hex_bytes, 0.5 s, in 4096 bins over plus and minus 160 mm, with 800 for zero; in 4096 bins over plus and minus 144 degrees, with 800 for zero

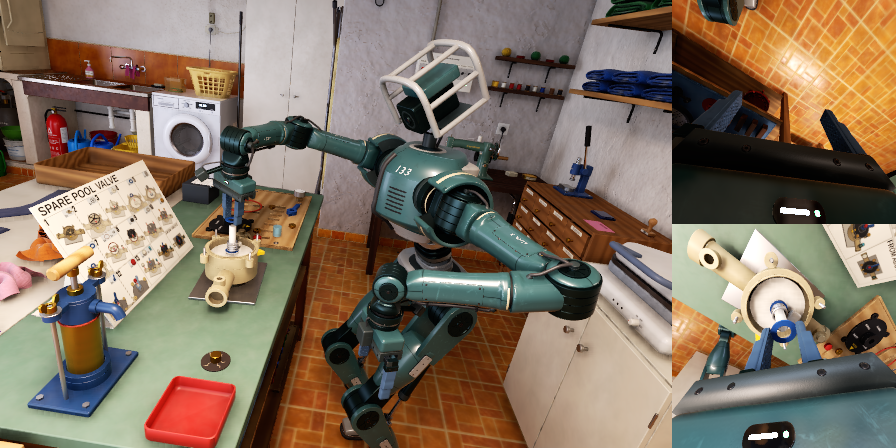R -222 423 986, -5 99 12, -78 -12 61, 33. L 148 584 652, 0 100 0, 27 0 -96, 110. Base. Camera 1437, 5 38 92, 99 -12 0

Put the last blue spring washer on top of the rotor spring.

8067EA8C27FD802800BAD800800800800800800000800800800
